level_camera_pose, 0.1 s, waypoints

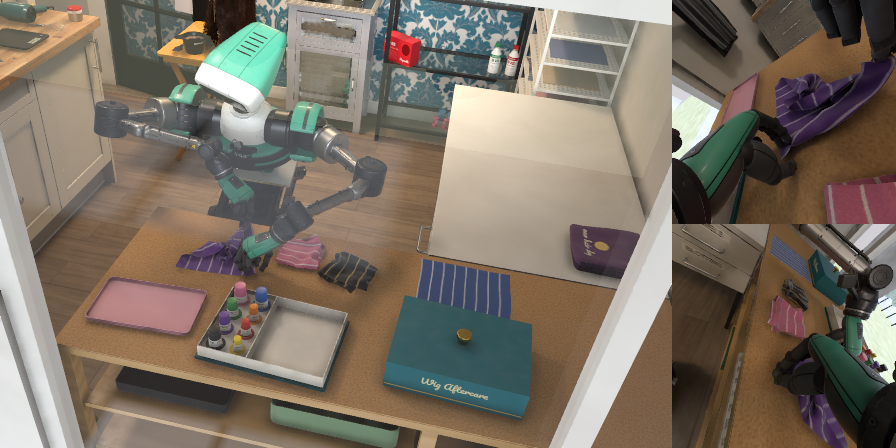R -196 1134 1566, 0 100 0, 84 0 -55, 0, tips 16 41 125, 24 47 124, 8 51 126, -10 43 56, -22 42 51. L -148 1175 1385, -7 100 2, 99 7 11, 28, tips 15 -26 124, 24 -68 126, 6 -68 125, -10 -40 66, -22 -39 60. Base. Camera 1993, 4 59 81, 100 -7 0
R451783642500600500584500445000t500500500i500500500m500500500r500500500l500500500 L463794596493600502599507511028t500500500i500500500m500500500r500500500l500500500 B500500500

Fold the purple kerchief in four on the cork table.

Rt501523490i497493497m497489494l501499501 L463794596493600502599507511019t500495500i500506500m500505500l501500500 B500501500
